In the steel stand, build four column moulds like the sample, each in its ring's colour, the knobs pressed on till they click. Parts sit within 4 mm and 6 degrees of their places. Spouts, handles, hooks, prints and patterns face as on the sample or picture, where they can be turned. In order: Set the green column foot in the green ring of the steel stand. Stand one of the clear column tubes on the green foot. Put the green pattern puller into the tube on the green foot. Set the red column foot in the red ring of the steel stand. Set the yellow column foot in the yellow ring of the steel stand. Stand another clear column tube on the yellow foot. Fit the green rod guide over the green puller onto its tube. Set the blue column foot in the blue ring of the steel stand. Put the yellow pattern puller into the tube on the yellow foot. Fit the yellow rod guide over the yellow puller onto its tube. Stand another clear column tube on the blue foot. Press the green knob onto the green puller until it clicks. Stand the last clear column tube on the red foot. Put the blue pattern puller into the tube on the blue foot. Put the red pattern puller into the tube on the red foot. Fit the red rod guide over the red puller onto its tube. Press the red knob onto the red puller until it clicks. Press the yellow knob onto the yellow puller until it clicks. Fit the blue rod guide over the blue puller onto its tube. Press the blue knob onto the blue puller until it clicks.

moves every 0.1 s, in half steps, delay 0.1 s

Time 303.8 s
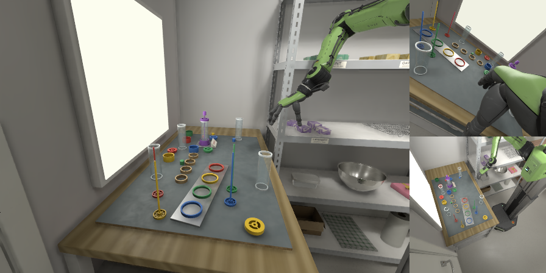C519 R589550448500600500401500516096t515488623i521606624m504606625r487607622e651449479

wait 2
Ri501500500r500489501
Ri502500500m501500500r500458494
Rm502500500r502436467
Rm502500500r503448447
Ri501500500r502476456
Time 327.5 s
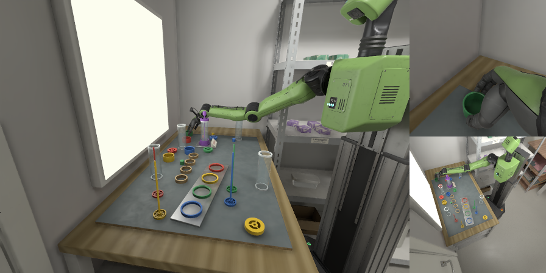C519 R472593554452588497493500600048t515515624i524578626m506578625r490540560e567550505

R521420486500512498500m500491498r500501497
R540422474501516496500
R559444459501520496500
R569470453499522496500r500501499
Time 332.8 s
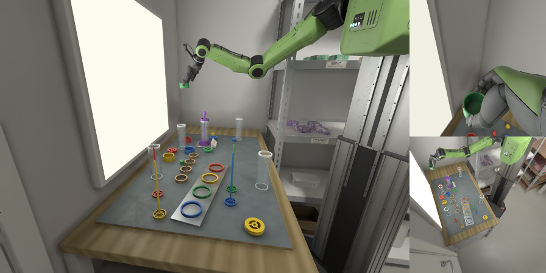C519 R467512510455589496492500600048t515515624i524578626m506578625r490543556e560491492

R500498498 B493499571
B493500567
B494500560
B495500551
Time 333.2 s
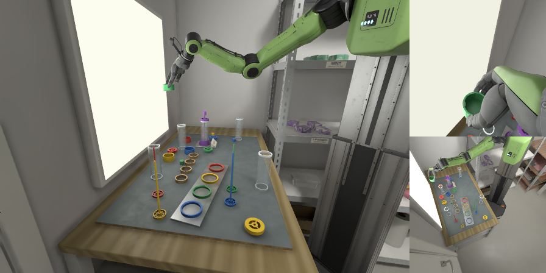C519 R455512470457589487471500596048t515515624i524578626m506578625r490543556e550491473

R500500502 B496500539
R500500502 B497500525
R500500502 B499500511
R499500504 B500500507
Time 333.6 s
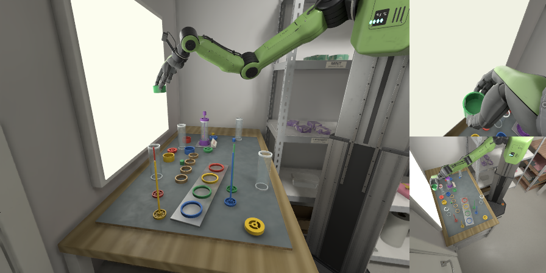C519 R452512450458589483461499592048t515515624i524578626m506578625r490543556e547491465

B500500514
Rt500518497i499490498 B500500527
R501498494 B500500539
R502498492 B500500549
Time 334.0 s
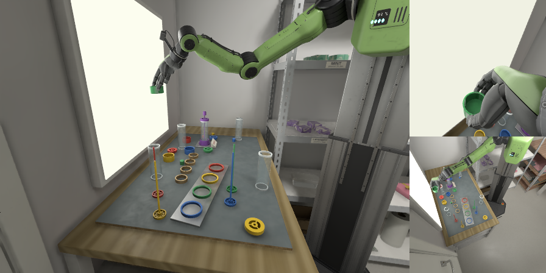C519 R451512439459589480456500590048t515515624i524577625m506578625r490543556e544491457

B500500558
B500500565
B500500570
R500498498 B500500574
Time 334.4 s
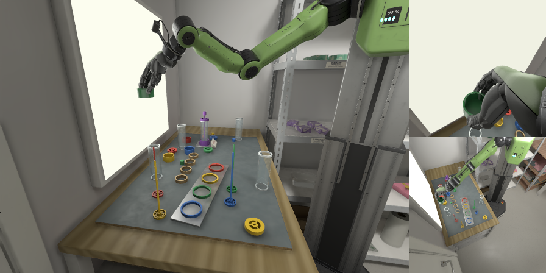C519 R451512401464589473440500580048t514514624i524577625m506578625r490543556e539491435

B500500576
B500500577
B500500575
B500500571
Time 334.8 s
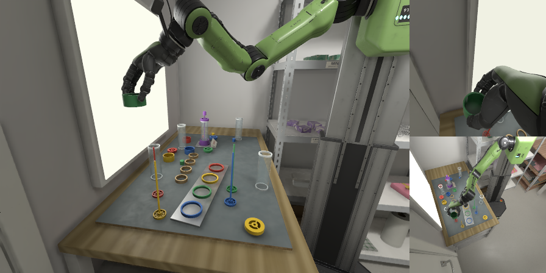C519 R461512354471589465423500564048t514514624i524577625m506578625r490543556e539491408

B500500566
B500500560
B500500551
R500500500 B500500540
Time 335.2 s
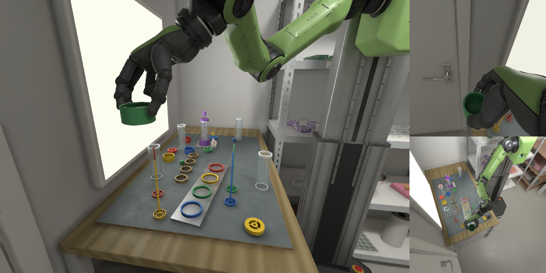C519 R478512318478589460412500548048t514514624i524577625m506578625r490543556e544491387

R500500502 B500500530
B500500519
R500498502
R498500502t502518497
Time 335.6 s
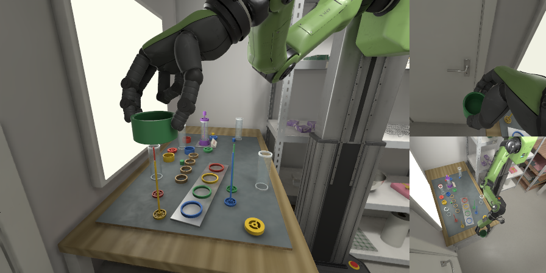C519 R487512304481589459409499540048t514514624i524577625m506578625r490543556e546491380

R500500502
hold
hold
hold
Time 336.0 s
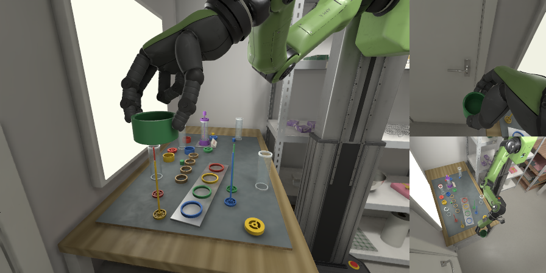C519 R487512305481589459409499541048t515514624i524577625m506577625r490543556e546491381

R509538518501498504500
R513578535502496509500
R509592547499488514500
R502588549494478517500
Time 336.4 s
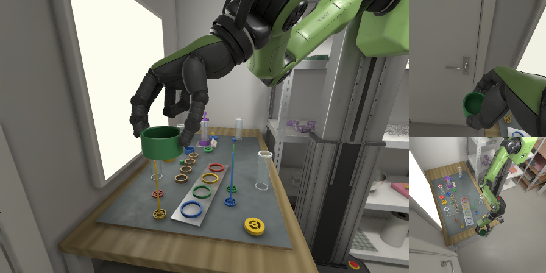C519 R488522310478589459408495538048t515514624i524577625m506577625r490543556e546497392

R502588551495474515500
R506588552496472509500
R507584557499472506500
R506582560502472502500
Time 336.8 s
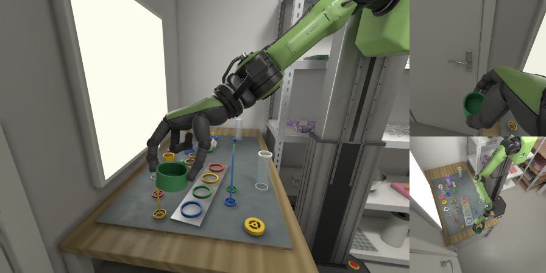C519 R489542321479585452403487519048t515514624i524577625m506577625r490543556e544497413

R505578564500470500500
R506572571500468498500
R509564575501468494500
R511556576502466492500
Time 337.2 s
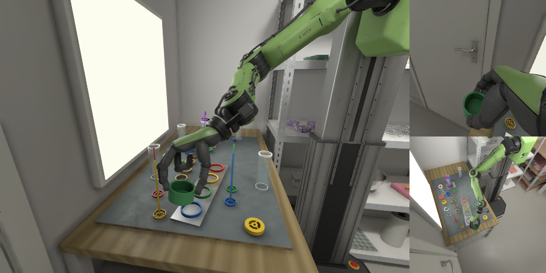C519 R490558336491585449401487496048t515514624i524577625m506577625r490543556e542492428

R510552580504468491500
R511548586508470491500
R510544590508470491500
R510540590508470491500
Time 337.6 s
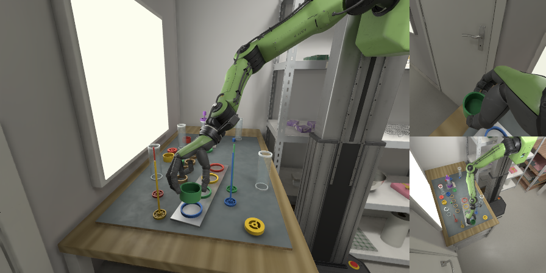C519 R493570354509587452404494472048t515514624i524577625m506577625r490543556e540485437

R510534592506470493500
R511532594504468493500
R513530595501470496500
R514532591498476498500
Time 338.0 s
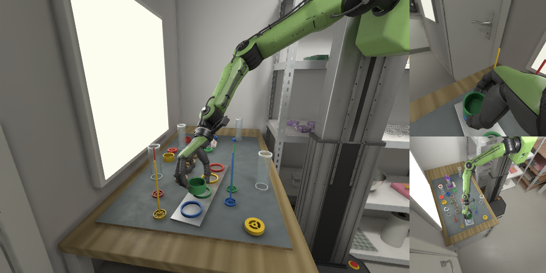C519 R495578375524588459413501450048t515514624i524577625m506577625r490543556e542484442

R514542570498494500500
R511550545500510500500
R506534520500512500500
R501512504
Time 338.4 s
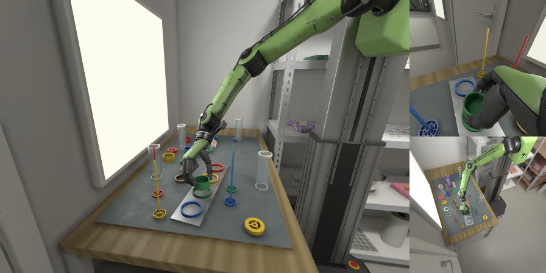C519 R498587389525588459414501449048t515514624i524577625m506577625r490543556e548491444

hold
hold
hold
hold
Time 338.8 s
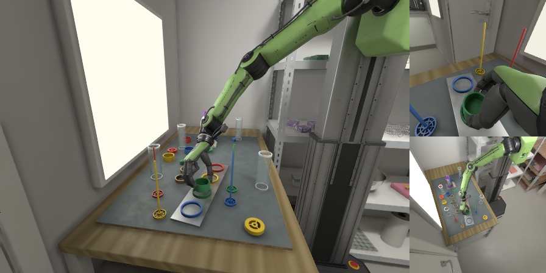C519 R498587389525588459414501450048t515514624i524577625m506577625r490543556e548491444

R501500496502500502500
R502502492504500503500
R501502494
R500504498502502502500
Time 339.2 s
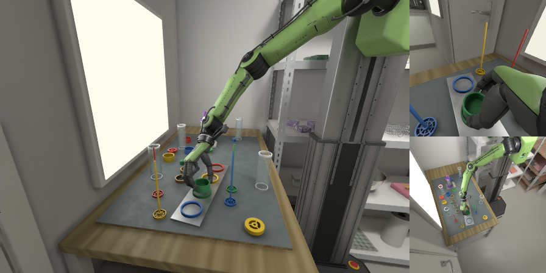C519 R498588388523589460414500450048t515514624i524577625m506577625r490543556e548491444

R500510500500504500500
R500514500500506500500
R500516500500508500500
R502516500500508500500
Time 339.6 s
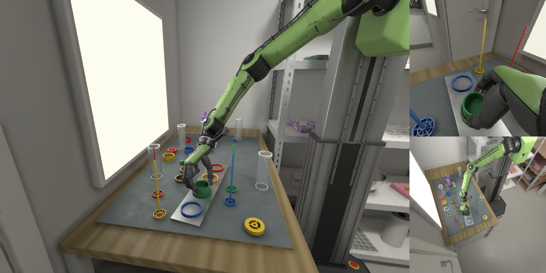C519 R498591388521589459411500454048t515514624i524577625m506577625r490543556e550494443

hold
hold
hold
R498500500
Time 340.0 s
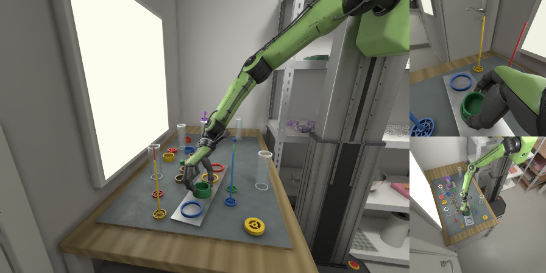C519 R498591388520589459411499455048t515514624i524577625m506577625r490543556e550495442

R500500500
Rt502519497i499492499m500493499
hold
Rt501512499i499495500m500496500
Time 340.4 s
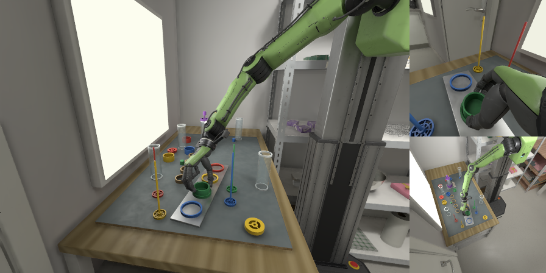C519 R497591388520589459411500455048t516514624i524577625m506577625r490543556e550495442

Rt500502500i500499500m500499500
Rt499499500i500501500m500501500
Rt499498500i500502500m500503500
Rt500497500i500504500m500504500
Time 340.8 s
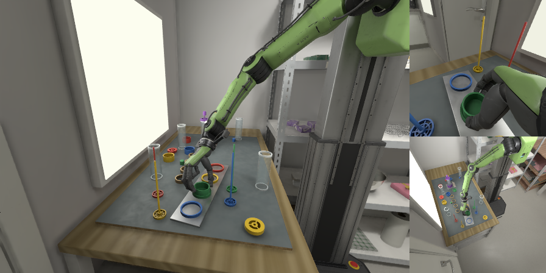C519 R497591388520589459411500455051t515511624i524578625m507577625r490543556e550495442

Rt500495500i500507500m500508500r500499502
Rt500495500i500507500m500510501r500499505
Rt500498500m500509501r500499505
Rm500503500r500499505
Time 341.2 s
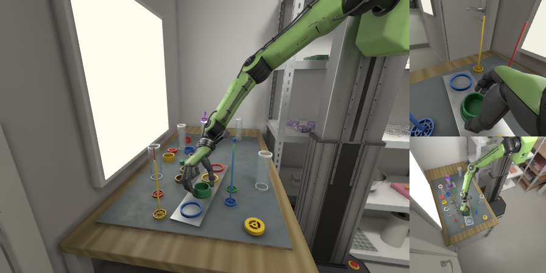C519 R498592388520589459411500455065t515506624i524586625m507587625r490542560e550495442

Rm500499500r500499505
R499488496500496500500r500499505
R496462489502484502500
R493442472505480503500
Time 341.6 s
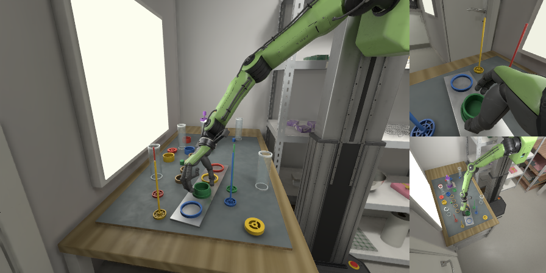C519 R497588387522589460413499451064t515507624i524586625m507586625r490540566e548492443

R491434443509488504500
R491438427513502509500
R492450429516510513500
R495460444517516518500
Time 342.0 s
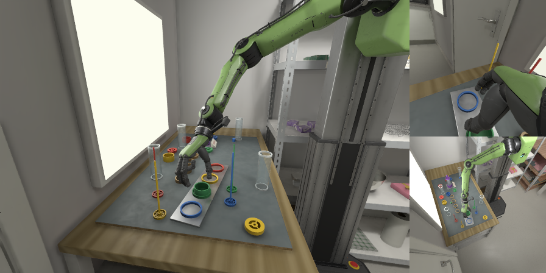C519 R495575374517594469414499449064t515507624i524586625m507586625r490541566e539478441

R496470458514522519500
R498474469510528520500
R498476471507532518500
R498476469505532517500
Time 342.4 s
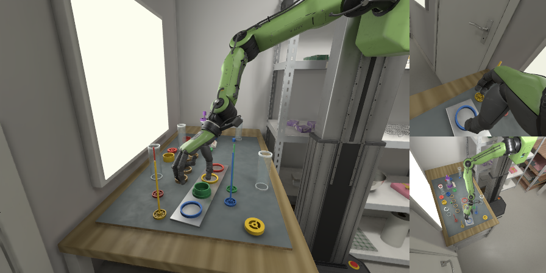C519 R494569366498597476406489467064t515507624i524586625m507586625r490541566e537477438

R497474463501534516500
R494470458500536512500
R492466451496536509500
R490462447494536507500
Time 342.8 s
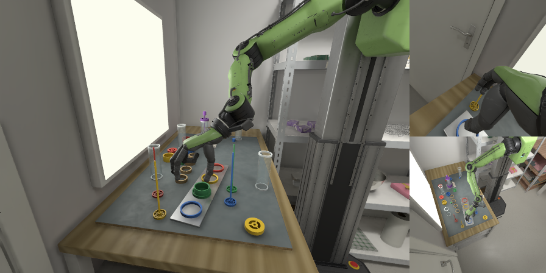C519 R492563357482596478402480493064t515507624i524586625m507586625r490541566e541487433

R489456443493536503500
R488452438490536500500
R487448432488536498500
R490454441489530496500
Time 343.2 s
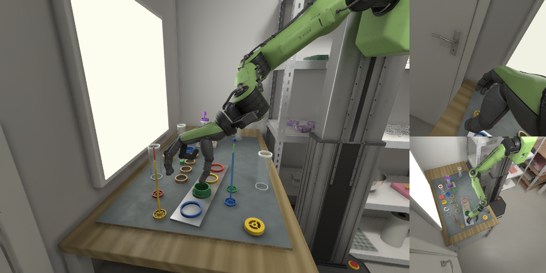C519 R489553343475594477404480522064t515507624i524586625m507586625r490541566e544497419

R494474468
hold
hold
hold
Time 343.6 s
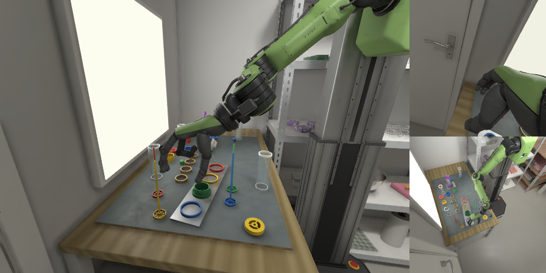C519 R489550339475594476406482528064t515507624i524586625m507586625r490541566e545498414

hold
hold
B500500496
B501500488
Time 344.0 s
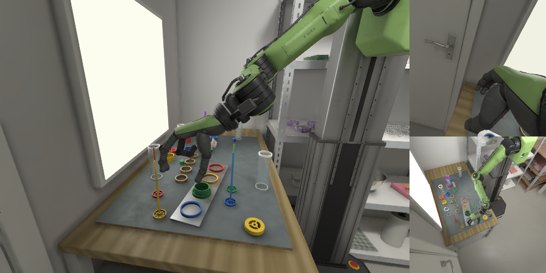C519 R488550339475594476406482528064t515507624i524586625m507586625r490541566e545498415

B503500477
R500500502 B504500467
B505500458
R500500502500502500500 B506500451
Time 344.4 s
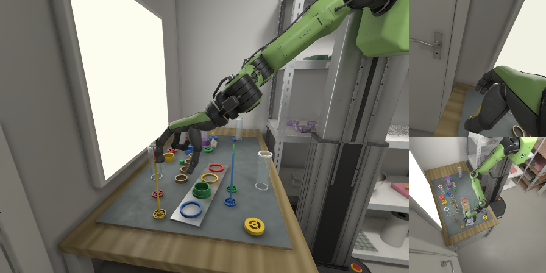C519 R481550354473594479409482537064t515507624i524586625m507586625r490541566e544498424

B507500443
B508500436
B508499430
R500500502 B509499426
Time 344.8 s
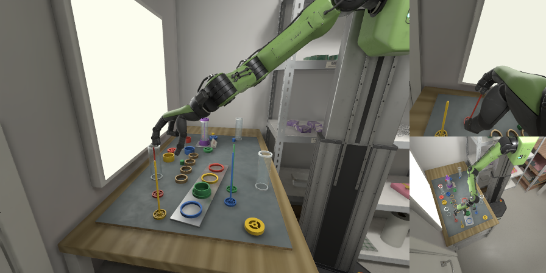C519 R470549385469594485418482555064t515507624i524586625m507586625r490541566e546498441

B509499424
B509499422
B509499421
B510499421
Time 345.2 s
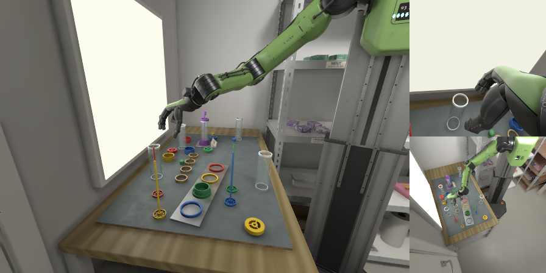C519 R466550426466594493433482572064t515507624i524586625m507586625r490541566e553498463

B510499423
B509499427
B508499432
B507499437
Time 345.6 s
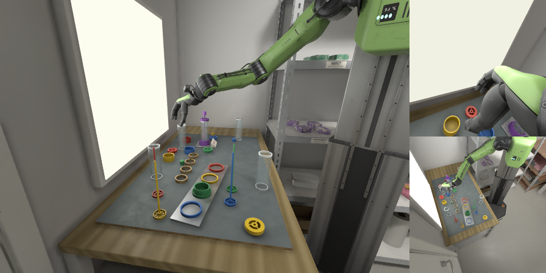C519 R471550465466594500451482586064t515507624i524586625m507586625r490541566e564498481

B506499444
R500498498 B506499451
B505500460
B504500469
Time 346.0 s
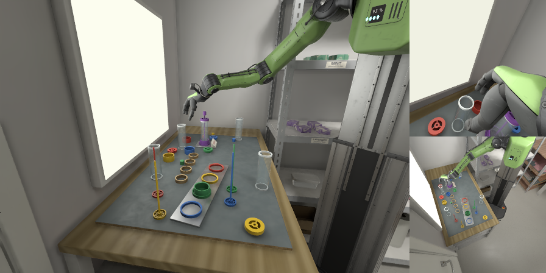C519 R479550490466594505465482592064t515507624i524586625m507586625r490541566e573498491

B502500478
R500498498 B501500487
R500498498
hold
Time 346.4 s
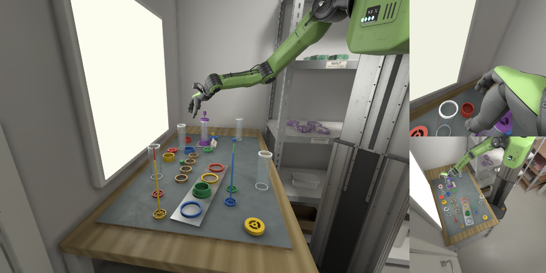C519 R482549497466594507469482593064t515507624i524586625m507586625r490541566e576498494

R498500498
hold
hold
hold
R475512495492508498500t500502500i500499500m500499500
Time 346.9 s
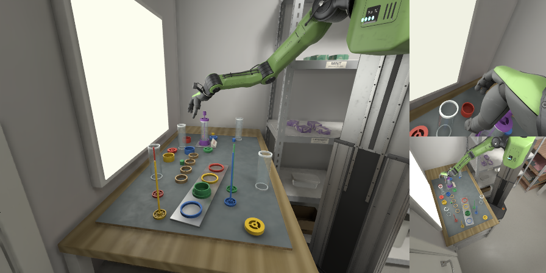C519 R482550496466594507469482593064t515507624i524586625m507586625r490541566e576498494

R451526490485514495500t500507500i500497500m500497500r500500499
R446528487483516494500t500503500r500499500
R455526489485518495500t500506500i500497500m500497500r500500499
R467530491487512495500t499499500i500499500m500499500r500500501
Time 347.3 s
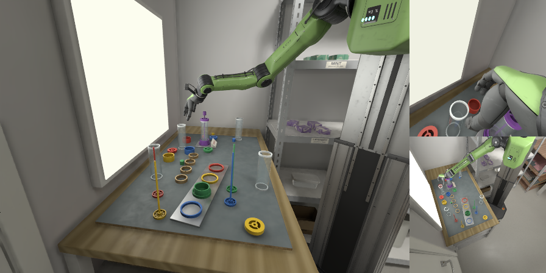C519 R473555494470595500479493597057t516511624i524583625m507583625r490540566e565502480

R478532496490504498500
R490520500494500501500
R498506500t500499500
R500500500500500500500
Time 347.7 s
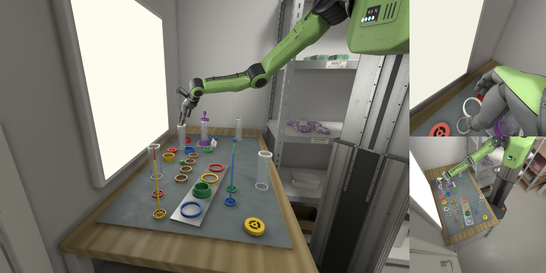C519 R468560493471596495482500598057t515511624i524583625m507583625r490540566e561502475

hold
hold
R500516500500494500500t500504500i500496500m500496500
R500532502500486502500t500505500i500495500m500495500
R500538502500484502500i500495500m500495500
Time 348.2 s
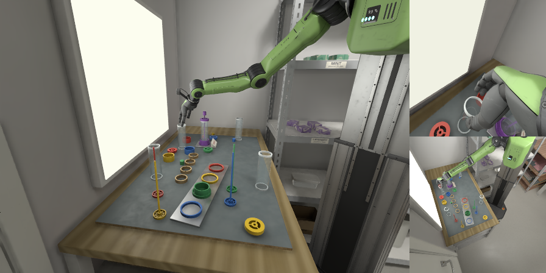C519 R468564493472596493477500597051t515513624i524580625m507580625r490540566e561502475

R500532502500486500500t500504500i500495500m500495500
R500520500500492500500t500504500i500495500m500495500
Rt500504500i500495500m500495500
Rt500500499i500495500m500495500
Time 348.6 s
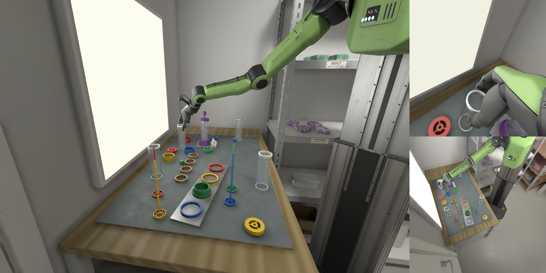C519 R468568493472596491471500596043t515517625i524574625m507574626r490540566e561503474

Rt500506499i500497499m500497499r500500499
Rt501519496i499493498m500493497r500500497
Rt503531492i499488497m499488495
Rt503532491i498486497m499486495r500500497
